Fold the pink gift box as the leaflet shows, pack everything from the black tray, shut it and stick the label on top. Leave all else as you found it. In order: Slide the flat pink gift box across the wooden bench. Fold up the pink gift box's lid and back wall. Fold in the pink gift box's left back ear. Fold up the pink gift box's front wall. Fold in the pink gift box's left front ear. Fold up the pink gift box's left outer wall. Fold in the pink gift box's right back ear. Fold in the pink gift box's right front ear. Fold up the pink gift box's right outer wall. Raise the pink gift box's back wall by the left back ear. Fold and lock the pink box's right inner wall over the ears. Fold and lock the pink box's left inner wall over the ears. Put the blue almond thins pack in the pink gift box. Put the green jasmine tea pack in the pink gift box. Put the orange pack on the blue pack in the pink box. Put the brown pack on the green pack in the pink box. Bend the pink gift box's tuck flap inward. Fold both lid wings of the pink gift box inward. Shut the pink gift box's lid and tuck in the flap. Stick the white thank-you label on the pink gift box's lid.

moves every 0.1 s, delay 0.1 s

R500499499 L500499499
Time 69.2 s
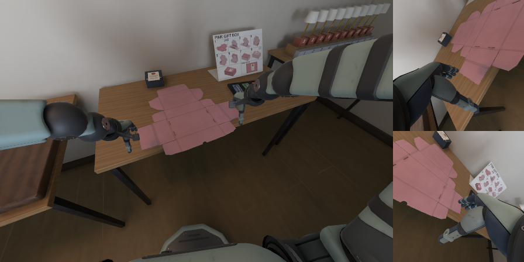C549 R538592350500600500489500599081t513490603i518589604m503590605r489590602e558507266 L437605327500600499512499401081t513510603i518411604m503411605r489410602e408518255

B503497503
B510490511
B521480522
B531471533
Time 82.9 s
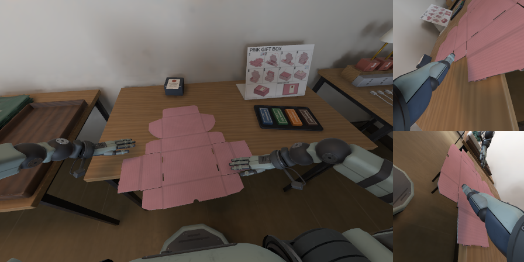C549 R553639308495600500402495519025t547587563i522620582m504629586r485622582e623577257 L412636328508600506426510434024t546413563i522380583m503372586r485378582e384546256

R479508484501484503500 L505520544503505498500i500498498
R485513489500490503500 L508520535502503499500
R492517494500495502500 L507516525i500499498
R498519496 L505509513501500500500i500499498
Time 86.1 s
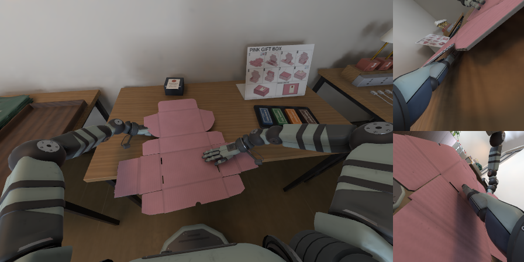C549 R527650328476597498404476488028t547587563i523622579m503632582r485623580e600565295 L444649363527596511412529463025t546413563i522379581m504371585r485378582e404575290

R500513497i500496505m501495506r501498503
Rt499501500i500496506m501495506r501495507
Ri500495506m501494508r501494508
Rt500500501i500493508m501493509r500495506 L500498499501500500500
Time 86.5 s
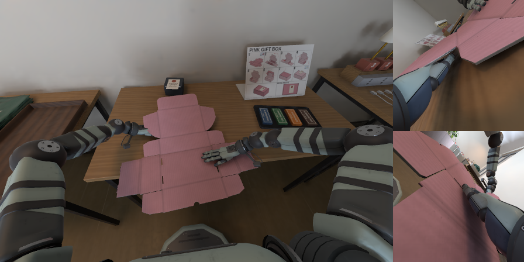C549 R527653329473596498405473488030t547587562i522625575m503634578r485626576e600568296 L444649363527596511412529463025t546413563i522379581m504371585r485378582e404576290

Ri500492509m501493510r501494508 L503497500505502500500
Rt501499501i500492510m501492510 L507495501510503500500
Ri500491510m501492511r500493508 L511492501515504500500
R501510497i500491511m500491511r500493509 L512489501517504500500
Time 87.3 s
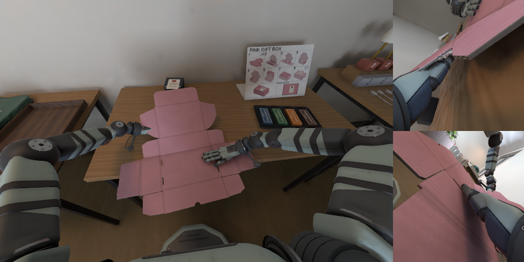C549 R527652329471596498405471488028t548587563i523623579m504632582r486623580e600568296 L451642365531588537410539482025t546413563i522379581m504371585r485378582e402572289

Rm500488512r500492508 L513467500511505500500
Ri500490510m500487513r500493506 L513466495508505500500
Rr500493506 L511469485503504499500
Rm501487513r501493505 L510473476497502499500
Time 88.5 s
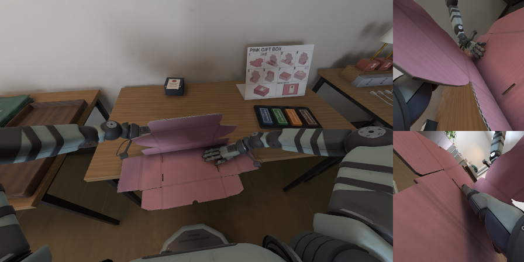C549 R527652330470595498405470489026t546587563i522621581m503630584r485621581e601568296 L463623337537591521410540483023t545411562i522379581m504371585r485378582e396548276

Rm503484515 L504523473491499502500t503502501
Ri501489511m503483515r501496505 L503520480t505503501
Rr501495505 L500507495t505502501
Ri500488511m503483516r501495506 L497491510t504502501
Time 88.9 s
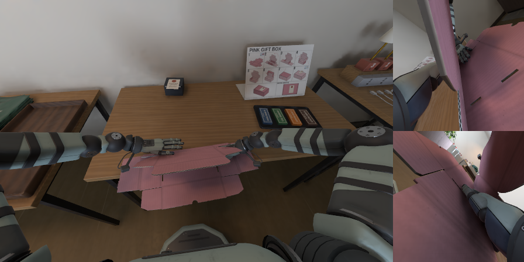C549 R526652330470596498405470489026t546587563i523621580m503630584r485622581e600568296 L465632325534594509409535476024t545412561i522379581m504371585r485378582e395549276

Rm503483516r501495506 L494479526t504502501
L491475538t502501501
Rm503482515r501494506 L487482546
Rm503483515 L483493550t500500501
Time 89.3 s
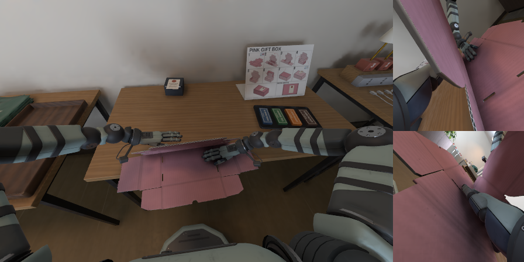C549 R526651330470595499405470489025t546587563i522620581m503630585r485621582e600568296 L463625334533594509409534477026t549414562i522379581m504371585r485378582e397548278

Rm503483515 L478507549
Rm503483515 L474517544t499500500
L467523523500497501500t498499500
L460525500500494502500t497498499
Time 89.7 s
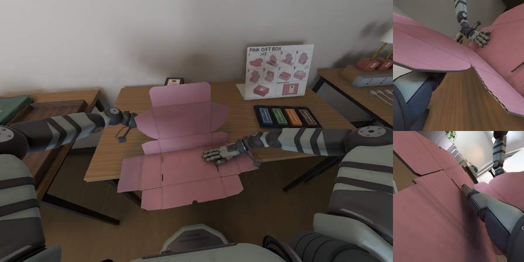C549 R526651330470595499405470489025t546587563i523620582m504629585r485621583e600568296 L454627354533594508409534477026t549414563i522379581m504371585r485378582e402559286

Rr501495505 L457523481500492502500t496498500
Ri500490510m503482515 L457523471500491502500t498499500
Ri500490510 L460521470500491502500
L464520472500491502500
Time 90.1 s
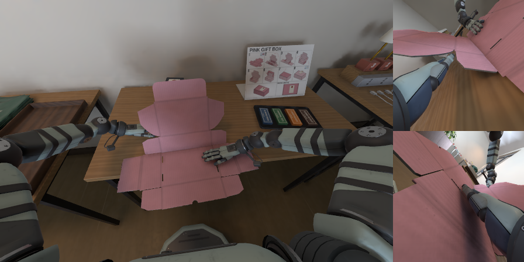C549 R526651330470595499405470489025t546587563i523620582m504629585r485621583e601568296 L437637350530595511411532467024t544412563i522379581m504371585r485378582e394562280

L472517471500492501500t503501499e479501475
L481514466500494500500t502501499
L493505462500497500500t503501499
L505494461t502501500
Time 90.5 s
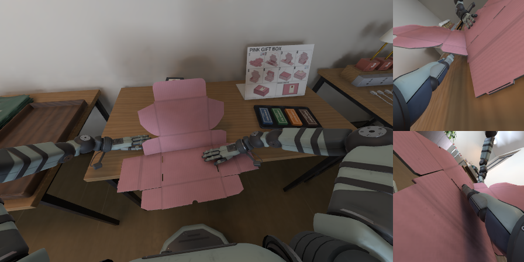C549 R526651330470595499405470489025t546587563i523620582m504629585r485621583e601568296 L425644337528595514415531457024t545412562i522379581m504371585r485378582e385561269

Ri500491509 L515490464499503500500t501500500
Rr501496505 L522491468499506500500i501500500
Rm503483515 L529495479500509500500
Ri499491508r501496504 L535499489500512500500i502500500
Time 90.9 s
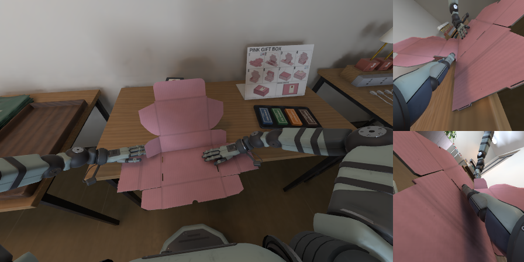C549 R526651330470595499405470489025t546587563i523620582m504629585r485621583e601568296 L430641322528595513414531459025t547413562i521380582m504371585r485378582e383554261

Rr501497504 L539503502499510500500
L539505511499506500500m501501501
Rm503482516 L528504510500503500500
Rr501493507 L512500502m501501501
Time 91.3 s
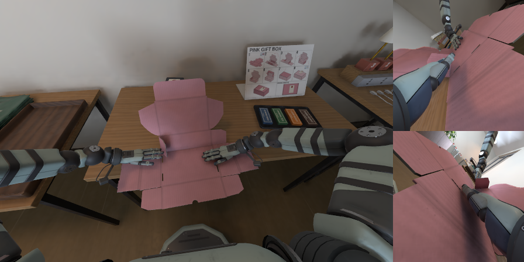C549 R527651330470595499405470489026t546587563i522621581m504630585r485622582e601568296 L445642321529595509410531470024t547413562i523380582m503372586r485378582e388553270

L493496487m500499500
Rm502481517r500496504 L479493474m500499499e484492473
Ri499490509r500496504 L470493471e481493466
Rm503481516r500497503 L465496474
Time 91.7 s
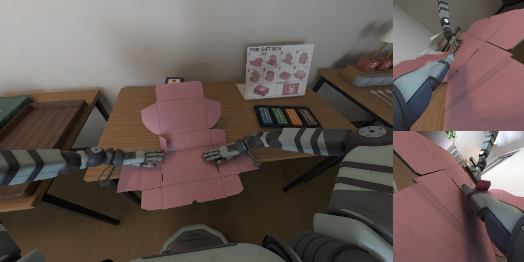C549 R526651330470595499405470489025t546587563i522620581m504629585r485621582e601568296 L444641317530595509409531471025t547413562i523380582m504371586r485378582e386551266

Ri500490510m503481516 L467499479
Ri500491509r501497503 L472499484
L483499491
Ri500491509 L493500496
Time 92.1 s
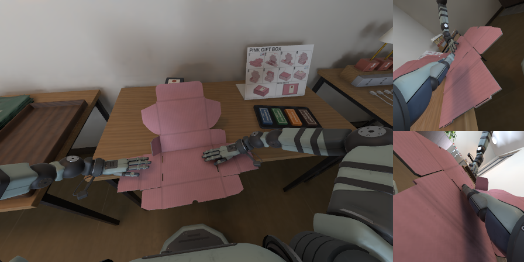C549 R526651330470595499405470489025t546587563i522620582m503629585r485621582e601568297 L431640308530595510410532472025t547413562i523380582m504371585r485378582e381550255

Rr501497503
Rm504481516 L501500500500500501500
hold
Ri500491509
